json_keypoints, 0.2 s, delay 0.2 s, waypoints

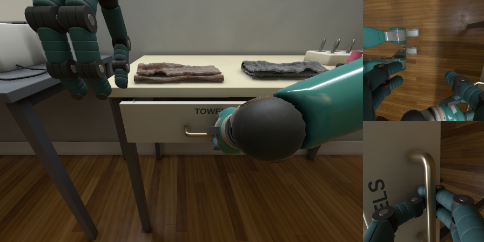R 527 -97 698, 82 -1 -57, -57 0 -82, 0, tips 0 4 139, 12 0 143, -12 0 142. L 367 85 879, -21 -1 -98, 98 -1 -21, 61, tips 0 40 145, 12 -38 147, -12 -38 147. Base. Head 0 30. Camera 186 0 927, 87 0 -50, 0 -100 0
{"right": {"points": [428.2, -95.7, 766.4, 532.6, -97.0, 706.4, 521.2, -97.0, 690.0], "thumb": [0.0, 4.3, 138.7], "index": [11.5, 0.4, 142.8], "middle": [-11.5, 0.3, 142.5]}, "left": {"points": [392.2, 86.6, 996.4, 406.2, 84.6, 870.6, 327.5, 85.9, 887.6], "thumb": [0.0, 39.7, 145.0], "index": [11.5, -37.9, 146.7], "middle": [-11.5, -37.9, 147.0]}, "base": [0.0, 0.0, 0.000], "head": [0.000, 0.522]}

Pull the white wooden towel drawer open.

{"right": {"points": [403.4, -94.8, 768.8, 507.6, -95.9, 708.3, 496.1, -96.0, 691.9], "thumb": [0.0, 29.5, 117.3], "index": [11.5, -24.0, 125.8], "middle": [-11.5, -23.3, 126.9]}, "left": {"points": [391.6, 86.8, 996.8, 405.4, 84.9, 871.2, 327.5, 85.5, 887.8], "thumb": [0.0, 39.6, 144.9], "index": [11.5, -38.3, 146.8], "middle": [-11.5, -38.2, 147.0]}, "base": [0.7, 0.0, 0.000], "head": [0.002, 0.521]}
